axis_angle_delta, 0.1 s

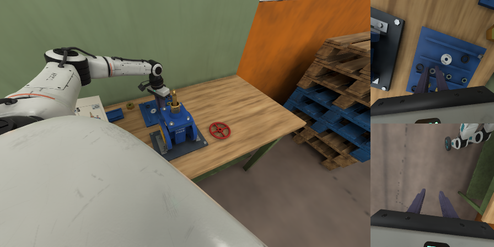R 382 -588 1128, 0 0 -100, 40 92 0, 45. L 469 525 813, 0 0 -100, -4 100 0, 19. Base. Head 40 49. Camera 130 51 1330, 50 43 -75, 64 -76 0

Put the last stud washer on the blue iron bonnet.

right position: 0.0 0.0 0.0
left position: 0.2 -0.7 3.6; rotation: -0.05 0.07 1.00 0.5; gripper: 1.6
base: 0.0 0.0 0.0
